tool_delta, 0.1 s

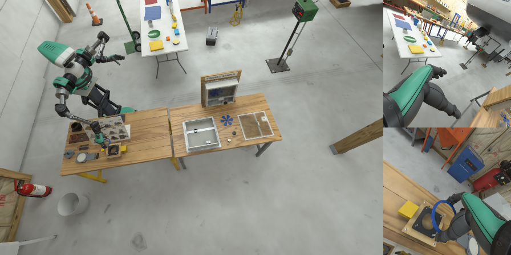R -952 1539 630, -1 100 1, 16 1 -99, 89, tips 15 -4 124, 23 100 125, 6 100 125, -10 40 65, -22 39 59. L -830 1273 1455, 86 46 -21, -19 -10 -98, 96, tips 15 12 123, 21 -106 124, 4 -106 125, -13 -107 122, -28 -104 102. Base. Camera 1757, -6 89 45, 100 7 0

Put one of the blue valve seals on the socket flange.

R491514535499500500498t499501500i500499500m500499500r500500500l500500500 L500500500 B500500500
